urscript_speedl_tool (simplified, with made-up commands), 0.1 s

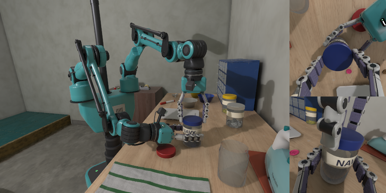R 176 299 548, 94 20 26, 27 0 -96, 68. L 173 237 547, 0 100 0, -98 0 21, 73. Camera 349, -1 25 97, 100 6 0

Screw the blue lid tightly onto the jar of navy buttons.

right: speedl(in_tool([0.000, 0.000, 0.000, 0.00, 0.00, 0.00]), a=5)
right: rq_move(126)
left: speedl(in_tool([-0.002, -0.005, 0.000, -0.01, 0.00, 1.99]), a=5)
left: rq_move(116)
